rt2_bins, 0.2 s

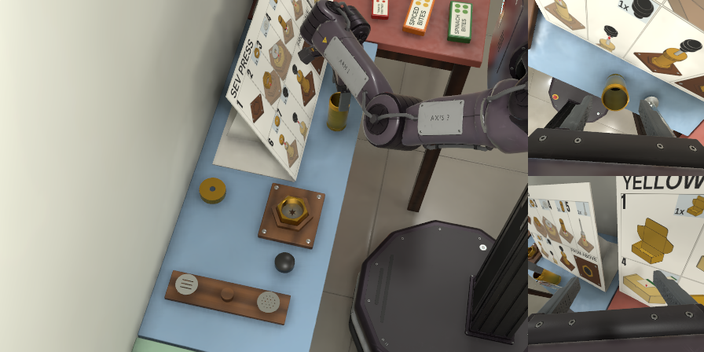R 462 -484 207, 54 54 -65, 52 -82 -25, 110. L 393 -135 118, -1 0 -100, 35 -94 0, 69. Camera 329 955 1500, 11 -52 -85, -97 -22 1

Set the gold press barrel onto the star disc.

0 128 128 128 128 128 128 0 128 129 113 127 128 128 101
